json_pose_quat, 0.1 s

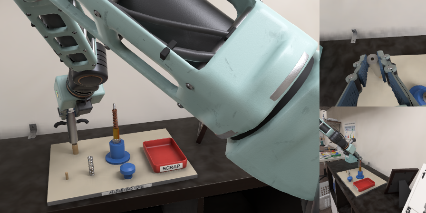R 690 238 142, 75 21 -63, 27 -96 0, 23. Camera -97 190 466, 90 -22 -38, -25 -97 -1
{"arm": {"position": [0.690, 0.238, 0.142], "rotation": [0.058, -0.896, -0.121, -0.424], "gripper": 0.023}}

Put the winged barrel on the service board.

{"arm": {"position": [0.688, 0.236, 0.139], "gripper": 0.014}}
